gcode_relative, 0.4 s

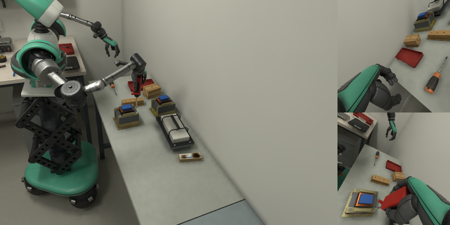R 488 -257 268, -3 -1 -100, 25 97 -2, 36, tips 15 20 124, 21 71 125, 4 71 125, -12 71 122, -27 68 109. L 411 319 192, 0 0 -100, -96 30 0, 30, tips 15 -24 124, 24 -69 125, 6 -69 125, -10 -41 66, -21 -39 60. Base. Camera 282 -1471 1005, 26 76 -59, 96 -26 8

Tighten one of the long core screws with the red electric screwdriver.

T1 G91 G1 X2.5 Y-2.7 Z-13.6 A0.0 B0.0 C0.0 S21.2
T2 G91 G1 X0.0 Y0.0 Z0.0 A0.0 B0.0 C0.0 S29.6
